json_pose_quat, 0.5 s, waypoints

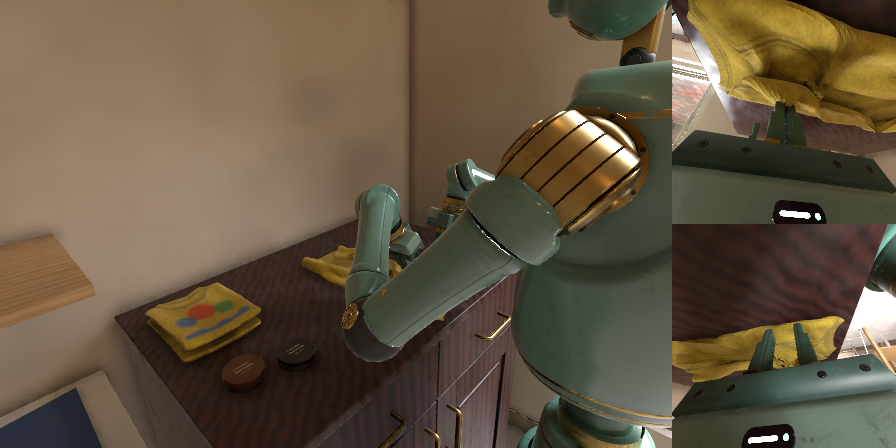R 388 -106 56, 3 38 -93, -100 1 -3, 27. L 409 5 68, -1 -50 -87, 100 0 -1, 3. Base. Camera -73 672 487, 69 -64 -35, -70 -72 -6
{"right": {"position": [0.388, -0.106, 0.056], "rotation": [0.147, -0.691, 0.697, 0.125], "gripper": 0.027}, "left": {"position": [0.409, 0.005, 0.068], "rotation": [0.180, 0.684, 0.683, -0.184], "gripper": 0.003}, "base": [0.000, 0.000, 0.000]}

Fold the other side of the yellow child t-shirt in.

{"left": {"position": [0.409, -0.018, 0.056], "rotation": [0.180, 0.684, 0.683, -0.183], "gripper": 0.002}}
